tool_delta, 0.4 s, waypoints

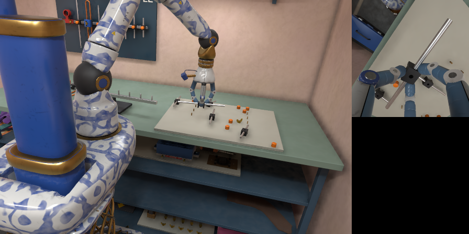R 127 370 977, 0 100 0, 11 0 99, 25, tips 0 -17 146, 20 11 146, -19 10 146. Base. Camera 500, 2 41 91, 100 -6 0

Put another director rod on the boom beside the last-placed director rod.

R650567483501501447485t500511494i483492492m517490491 B500500500
